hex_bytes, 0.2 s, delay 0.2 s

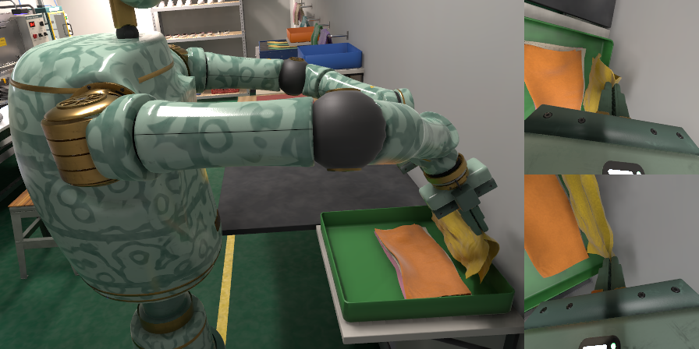R 368 432 650, 52 85 1, 85 -52 1, 2. L 366 431 839, 52 85 1, 85 -52 1, 3. Base. Camera 583, -3 42 91, 100 7 0

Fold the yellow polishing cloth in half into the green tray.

7FD71D855800800800FFF7FA71E854800800800F2B800800800
